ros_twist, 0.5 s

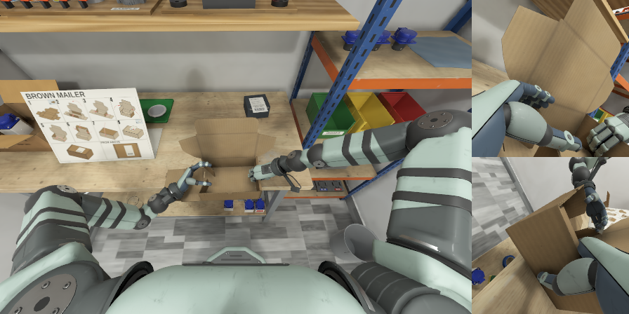R 432 -95 921, 23 4 -97, -7 100 3, 5, tips 14 38 103, 18 55 104, 4 56 104, -11 56 101. L 420 103 982, 6 -100 -6, -97 -4 -23, 60, tips 16 -4 107, 18 -76 106, 4 -78 105, -6 -86 101. Base. Head 0 56. Camera 123 -1 1544, 56 0 -83, 0 -100 0

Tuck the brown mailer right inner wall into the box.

right_twist: {linear: {x: -0.001, y: 0.001, z: -0.023}, angular: {x: 0.08, y: -0.37, z: 0.02}}
right_gripper: {position: 0.000}
right_thumb: {thumb_x: 0.001, thumb_y: -0.007, thumb_z: 0.003}
right_index: {index_x: -0.001, index_y: 0.006, index_z: 0.002}
right_middle: {middle_x: 0.000, middle_y: 0.003, middle_z: 0.001}
right_ring: {ring_x: 0.002, ring_y: 0.002, ring_z: 0.002}
left_twist: {linear: {x: -0.001, y: 0.000, z: 0.001}, angular: {x: 0.00, y: 0.00, z: 0.00}}
left_gripper: {position: 0.062}
left_thumb: {thumb_x: 0.000, thumb_y: 0.000, thumb_z: 0.000}
left_index: {index_x: 0.000, index_y: 0.000, index_z: 0.000}
left_middle: {middle_x: 0.000, middle_y: 0.000, middle_z: 0.000}
left_ring: {ring_x: 0.000, ring_y: 0.000, ring_z: 0.000}
cmd_vel: {linear: {x: 0.000, y: 0.000}, angular: {z: 0.000}}
head: {pan: 0.00, tilt: 0.00}
